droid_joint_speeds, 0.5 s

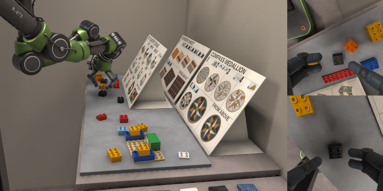R joints -55 39 53 39 -102 78, 367 299 51, 0 0 -100, 95 -32 0, 47, tips 0 -33 129, 12 32 131, -12 32 131. L joints 45 -11 127 -15 -80 -158, 313 493 89, 0 0 -100, 36 93 -1, 47, tips 0 33 129, 12 -32 131, -12 -32 131. Torso joints 646. Base. Camera 568 -1005 495, 0 94 -34, 100 1 3

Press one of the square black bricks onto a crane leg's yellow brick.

[0.00, -0.01, 0.02, 0.00, -0.01, 0.00, 0.62, 0.000, 0.000, 0.000, 0.000, 0.000, 0.000, 0.000, 0.000, 0.000, -0.01, -0.01, 0.01, 0.00, 0.00, 0.01, 0.62, 0.000, 0.000, 0.000, 0.000, 0.000, 0.000, 0.000, 0.000, 0.000, 0.000, 0.000, 0.000, 0.000]
